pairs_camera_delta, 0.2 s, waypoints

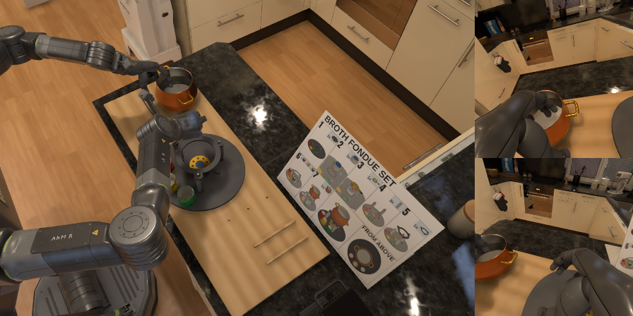R -162 -96 1142, -24 11 96, 88 -40 26, 64, tips 15 7 124, 24 86 126, 6 86 125, -10 41 66, -21 39 60. L -255 -222 1248, 31 69 65, -64 66 -40, 64, tips 15 -8 124, 24 -86 126, 6 -86 126, -10 -41 66, -21 -39 60. Base. Camera 1074, 0 -54 -84

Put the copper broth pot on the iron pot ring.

R: position x=-8 y=-77 z=+72 rotation rx=-0.6 ry=-1.0 rz=-2.7 grip=+1 thumb thumb_x=+0 thumb_y=+0 thumb_z=+0 index index_x=+0 index_y=+0 index_z=+0 middle middle_x=+0 middle_y=+0 middle_z=+0 ring ring_x=+0 ring_y=+0 ring_z=+0 little little_x=+0 little_y=+0 little_z=+0 | L: position x=-10 y=-88 z=+48 rotation rx=+3.0 ry=+2.6 rz=+11.3 grip=+1 thumb thumb_x=-1 thumb_y=+0 thumb_z=+0 index index_x=+0 index_y=+2 index_z=+0 middle middle_x=+0 middle_y=+0 middle_z=+0 ring ring_x=+0 ring_y=+0 ring_z=+0 little little_x=+0 little_y=+0 little_z=+0 | base forward=+0 left=+0 turn_left=+0.0
